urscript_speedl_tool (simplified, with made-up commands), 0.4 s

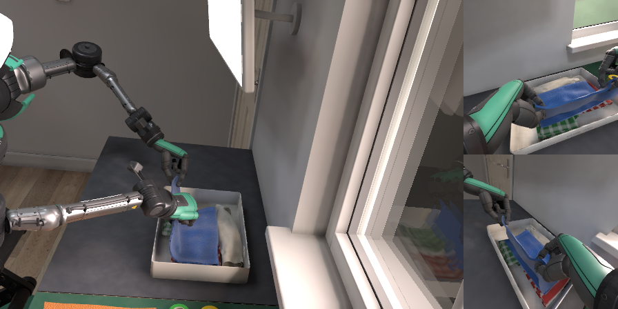R -58 682 972, -12 91 41, 79 -16 59, 0, tips 15 40 123, 19 55 124, 7 45 63, -10 43 56, -22 42 51. L -76 682 1156, 16 86 -49, -99 14 -8, 0, tips 11 -39 123, 17 -52 124, 7 -45 63, -10 -43 56, -22 -42 51. Base. Camera 808, 6 44 90, 99 -13 0

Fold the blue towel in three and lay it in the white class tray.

right: speedl(in_tool([-0.027, 0.009, 0.034, 0.17, -0.04, -0.06]), a=5)
right: rq_move(254)
right: set_thumb([0.000, 0.000, 0.000])
right: set_index([0.000, 0.000, 0.000])
right: set_middle([0.000, 0.000, 0.000])
right: set_ring([0.000, 0.000, 0.000])
right: set_little([0.000, 0.000, 0.000])
left: speedl(in_tool([-0.018, -0.015, 0.035, -0.10, -0.05, -0.07]), a=5)
left: rq_move(255)
left: set_thumb([0.000, 0.000, 0.000])
left: set_index([0.000, 0.000, 0.000])
left: set_middle([0.000, 0.000, 0.000])
left: set_ring([0.000, 0.000, 0.000])
left: set_little([0.000, 0.000, 0.000])
set_base([0.000, 0.000, 0.000])
